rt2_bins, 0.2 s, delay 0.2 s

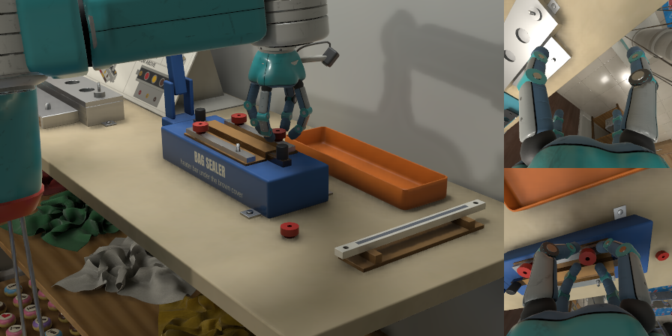R 528 -150 91, 1 1 -100, -92 -40 -1, 36, tips 0 -24 123, 25 0 123, 0 25 123, -24 0 123. L 339 337 191, 0 0 -100, 0 -100 0, 126, tips 0 73 123, 73 0 123, 0 -73 123, -73 0 123. Camera -275 -1090 495, 58 73 -35, 78 -63 -2

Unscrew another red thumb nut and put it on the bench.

0 128 128 128 128 128 38 182 128 128 128 128 128 128 128 128 128 128 128 128 128 128 128 128 128 128 0 128 128 128 128 128 128 128 128 128 128 128 128
